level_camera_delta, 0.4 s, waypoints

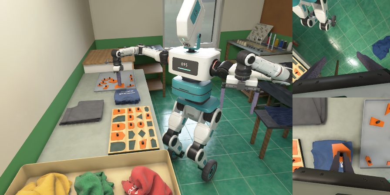R -253 638 1499, 0 100 0, 5 0 100, 13. L 427 514 833, 0 100 0, 92 0 -40, 128. Base. Camera 1529, -2 46 89, 100 4 0

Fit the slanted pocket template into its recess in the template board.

R514500354500504500494 L500500500500500500500
